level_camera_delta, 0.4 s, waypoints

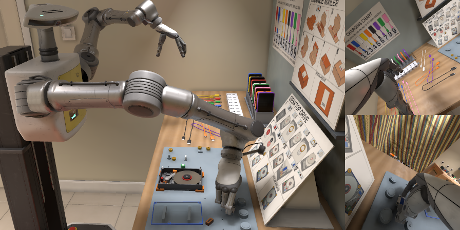R 159 640 802, -2 100 -5, -35 -6 -93, 13, tips 16 30 122, 18 71 124, 7 47 77, -11 44 69. L -18 326 1559, 0 100 0, -100 0 9, 104, tips 9 10 133, 25 -112 135, 6 -113 135, -11 -113 131. Base. Camera 662, -1 38 92, 100 2 0

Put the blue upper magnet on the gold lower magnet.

R483458512500513500487t501512497i501489496m500500495r500501495 L500500500 B500500500
